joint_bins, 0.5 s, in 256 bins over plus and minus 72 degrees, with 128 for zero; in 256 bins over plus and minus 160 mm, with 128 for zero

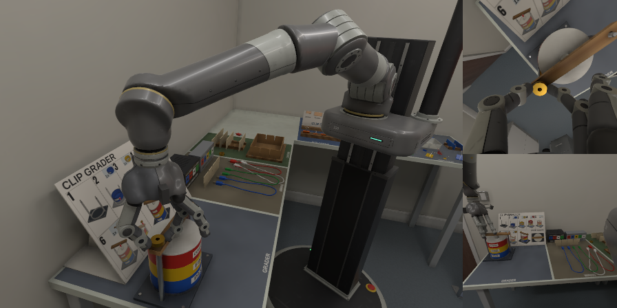R joints -9 69 -38 51 14 83 145, 792 -87 202, 0 0 -100, -98 19 0, 25, tips 0 -26 175, 30 106 172, 0 23 178, -30 95 176. Torso joints 869. Base. Camera 1002 323 601, -65 -64 -42, -72 69 5

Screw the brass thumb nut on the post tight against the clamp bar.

134 124 145 128 113 123 54 52 128 126 128 128 133 124 128 130 128 128 141 121 128 128 128 128
